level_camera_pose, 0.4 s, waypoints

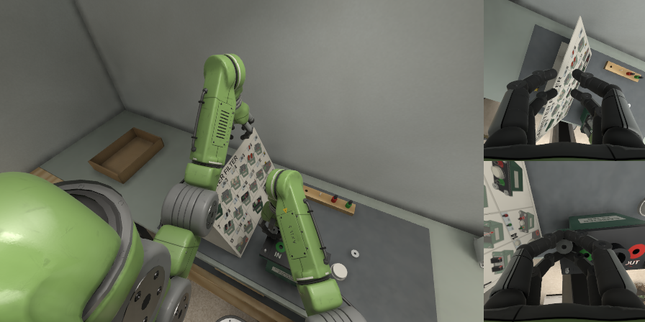R 107 681 308, 1 100 0, 86 -1 -51, 0, tips 19 -7 146, 18 7 145, -18 6 146, -18 -7 146. L -15 460 549, 10 94 32, 99 -6 -13, 22, tips 19 19 147, 18 -19 146, -18 -19 147, -18 19 146. Base. Camera 1643, 0 74 67, 100 0 0
R527670327501600500586499449000t500500500i500500500m500500500r500500500 L496615387510594532599494487022t500500500i500500500m500500500r500500500 B500500500

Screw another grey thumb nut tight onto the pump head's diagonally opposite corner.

R527670327500600499531499405000t500503499i500496498m500495498r500505498 Lm500499500
